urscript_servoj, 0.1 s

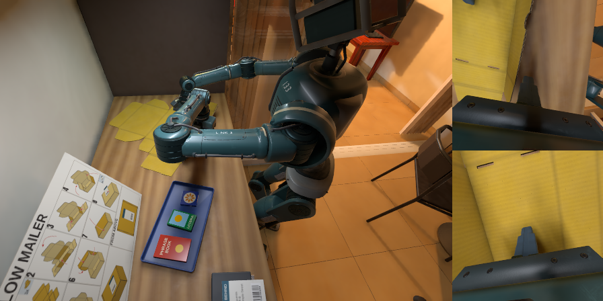R joints 70 14 -82 60 83 -72 -52, 555 -29 17, -1 27 -96, 100 9 1, 0. L joints 89 29 -103 108 86 -78 -6, 401 79 83, 0 1 -100, -100 -9 0, 0. Torso joints 407. Base. Camera 84 661 743, 22 -63 -74, -92 -39 6
servoj([1.2160, 0.2428, -1.4247, 1.0425, 1.4565, -1.2631, -0.9112]) # right
rq_move(255) # right
servoj([1.5591, 0.5086, -1.7904, 1.8838, 1.4937, -1.3655, -0.1007]) # left
rq_move(255) # left
set_torso([0.407])
set_base([0.000, 0.000, 0.0000])

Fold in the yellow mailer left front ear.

servoj([1.1942, 0.2296, -1.4338, 1.0101, 1.4548, -1.2504, -0.9312]) # right
rq_move(254) # right
servoj([1.5274, 0.6025, -1.8197, 1.9278, 1.4482, -1.3361, -0.1416]) # left
set_torso([0.406])
